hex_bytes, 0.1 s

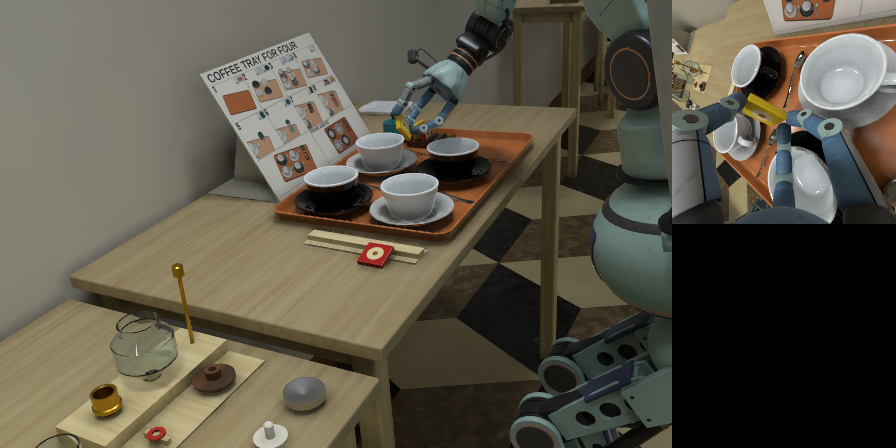R 108 425 1387, -71 64 -31, 46 74 49, 34, tips 0 -55 147, 9 6 147, -9 5 147. Base. Camera 1305, -4 41 91, 99 11 0

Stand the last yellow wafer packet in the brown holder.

89E8CB76B78090E71FC7A800800800800800800800800800800800800
